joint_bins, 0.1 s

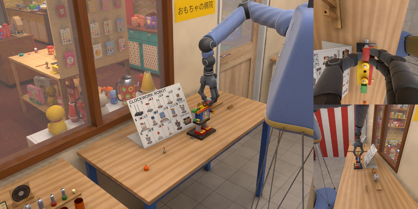R joints 97 53 -117 128 -74 -10 2, 561 -298 200, 1 -5 -100, -95 32 -2, 16, tips 0 -19 176, 15 20 178, -15 19 178. Torso joints 883. Base. Camera 20 1373 1000, 43 -80 -42, -89 -46 -5

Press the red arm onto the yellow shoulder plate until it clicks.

128 128 128 128 128 128 128 32 128 127 128 128 129 128 128 129 128 128 128 128 128
